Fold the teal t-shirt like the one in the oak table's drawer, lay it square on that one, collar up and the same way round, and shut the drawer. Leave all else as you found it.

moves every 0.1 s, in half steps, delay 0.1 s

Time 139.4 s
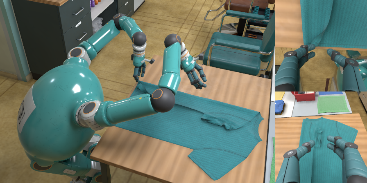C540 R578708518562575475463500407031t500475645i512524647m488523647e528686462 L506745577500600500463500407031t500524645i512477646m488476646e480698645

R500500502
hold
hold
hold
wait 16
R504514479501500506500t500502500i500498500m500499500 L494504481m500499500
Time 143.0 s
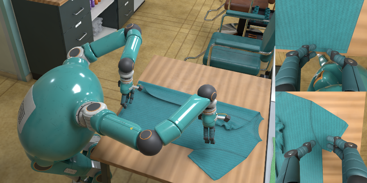C540 R584745463517598493465499406028t500477645i512522647m488522647e514705425 L489755530500600500465500406026t500522646i512479647m488479647e499694602

R508544433508498517500 L480514445
R508542435505500515500 L482512447e498492445
R508538441505500513500 L483510451e497494449
R505532450505500511500 L485508458
R504518471502500508500 L491504477
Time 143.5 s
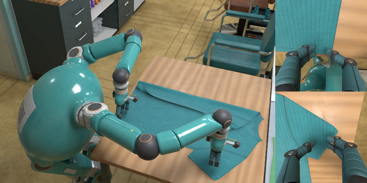C540 R585757445502600500465500406028t500477645i512522647m488522647e513708424 L484758516500600500465500406026t500522646i512479647m488479647e499693587

L499502494500498500500
hold
L500500500
R500502500 L500502500
R500508502 L498508500
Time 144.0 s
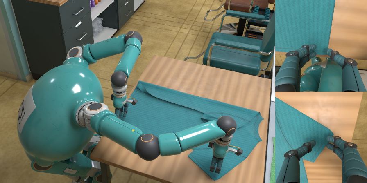C540 R586758443500600500465500406028t500477645i512522647m488522647e514708424 L484758514500600500466500406026t500522646i512479647m488479647e499694586

R498516502 L497516503
R498522502 L497522503
R498524500 L497524503498502500500
R498524500 L497522503
R498520502 L497520505
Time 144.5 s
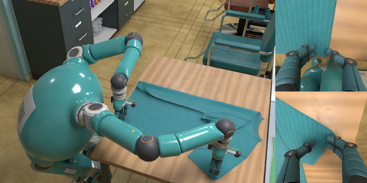C540 R585763444500600500465500406028t500477645i512522647m488522647e514709423 L483763514500600500465500406026t500522646i512479647m488479647e500696586

L497512503
R500502500
hold
hold
R500502500 L502502500
R500504500 L500504500
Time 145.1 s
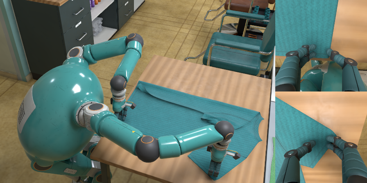C540 R585766444500600500465500406028t500477645i512522647m488522647e513710423 L482766515500600499465499406026t500522646i512479647m488479647e500697586

R500506500 L500506500
R500506500 L500506500
R500506500 L500506500
R500508500 L500506500
R500508500 Li500499500m500499500
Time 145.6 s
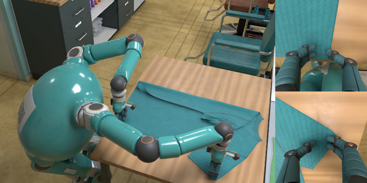C540 R585767444500600500465500406028t500477645i512522647m488522646e513710423 L482767515500600499465500406026t500522646i512479647m488480647e501698586

R500508500
Ri500501500 L500506500
hold
hold
R500508500502500500500m500501501
Rt500499500 Lm500498501
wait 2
Rt500504500i500496500m500496500 Lt500495500i500504501m500504501
R503506503 L501506504i500504500m500504500
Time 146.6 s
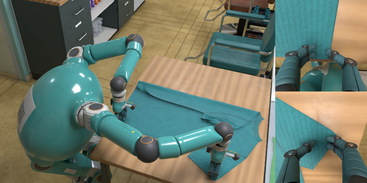C540 R585767444500600500465500406029t500476645i512522646m488522646e513710423 L482767515500600500465500406026t500522646i512479646m488479646e501698586

R503506505t500505500i500496500 L503506505t500495500i500505500m500505500
R503506505t500505500i500496500m500496500 L503506505t500495500i500505500m500505500
R503506505t500504500i500496500 L501506506t500495500i500504500m500504500
R503506505t500505500i500496500m500497501 L501506506t500495500i500504500m500504500
R503508505t500505500i500496500m500497501 L503504505t500495500i500504500m500504500
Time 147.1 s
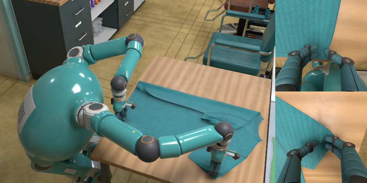C540 R586767445500600500465500406017t500483645i512517646m488517646e514710423 L483767516500600500465500406013t500515646i512485646m488485646e501698587

R503506505t500505500i500496500m500497500 L503506505t500495500i500504501m500504501
R503506505t500505500i500496500m500496500 L503506505t500495500i500504501m500504501
R503508505t500505500i500496500 L503506505t500495500i500504500m500504500
R501506506t500505500i500496501m500497501 L503506503t500495500i500505500m500505500
R501506506t500505500i500496501m500497501 Lt500494500i500505500m500505500
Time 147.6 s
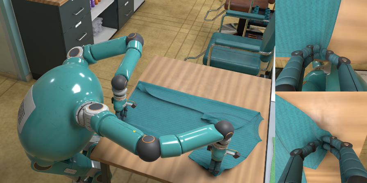C540 R586767446500600500465501406005t500489645i512511646m488512646e515710424 L483767518500600499465499406001t500508646i512491647m488491646e501698589

R503508503t500505500i500496500m500497501 L500506502t500499499i500505500m500505500
Rt500505500i500495500m500496500 Li500502500m500506500
Rt500506500i500495500m500495500 Li500501499m500507499
R500508500t500501499i500494500 L500506500t500491497i500506498m500505498
R500508500i500499499m500495500 Lt500481491i500513494m500511494
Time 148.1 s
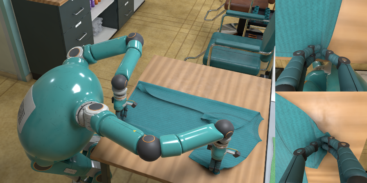C540 R586767447501600500465501406000t500494647i512507647m488509647e515710424 L484766518500600499465499406000t500509646i512493647m488495647e501698589

Ri500499499m500494500 Lt500472484i500520490m500518489
Rm500494500 Lt500471482i500522488m500521488
Rt500508497i500494498m500496498
Rt500518491i500486494m500489494
Rt500527484i500480490m500482489
Rt500528482i500479488m500479488
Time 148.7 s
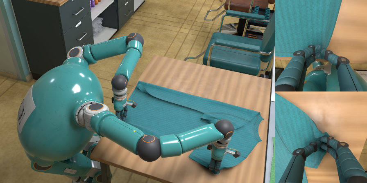C540 R586767447500600500465500406000t500493646i512505647m488506647e515710424 L484767518500600499465499406000t500507646i512494646m488495646e501698589

Ri500480489
Rt500527483
hold
R502502500 L500502500
R502490500500500498500 L500498500
R500476502 L500492502498500500500
R501466506499500496500 L501488504496500501500
R504464509 L501486504496500501500
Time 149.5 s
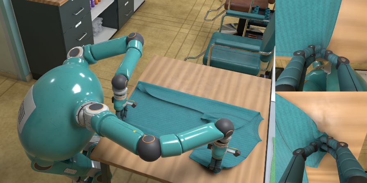C540 R587764447501600500465501406000t500494645i512504646m488506646e515710424 L484766518500600499465499406000t500506646i512494646m488496646e501698590

R504464509499500496500 L503486503497498503500
R505462513 L503486505497500503500
R506462517499500496500 L504486507494500501500
R507462521499500496500 L504486509494500501500
R508462525499500496500 L505486511497500503500
